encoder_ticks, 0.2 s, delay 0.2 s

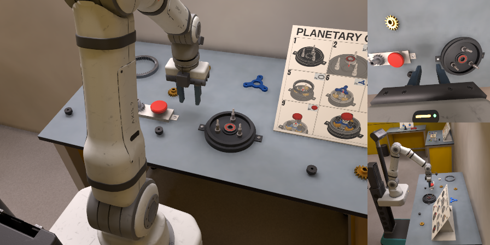R joints -5 11 124 -1 45 1, 463 32 103, 0 -1 -100, 7 -100 1, 38. Torso joints 453. Camera -187 -272 710, 64 33 -70, 39 -92 -7
1994,2174,3454,2042,2563,2059,38,453

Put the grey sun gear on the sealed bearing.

1849,2198,3421,2048,2571,2199,38,453
